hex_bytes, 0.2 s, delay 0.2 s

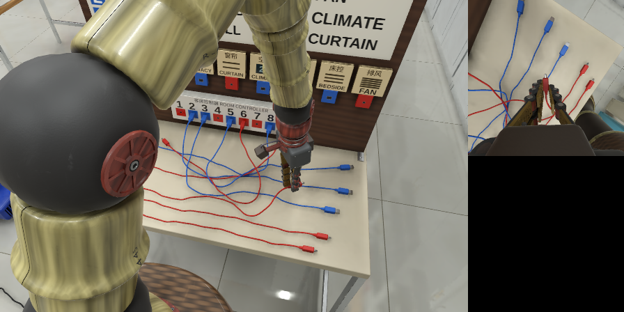R 153 716 543, 12 99 2, 32 -2 -95, 12. Camera 820, -1 74 67, 100 1 0

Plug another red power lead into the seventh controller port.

7ED6847B883C810633FFB
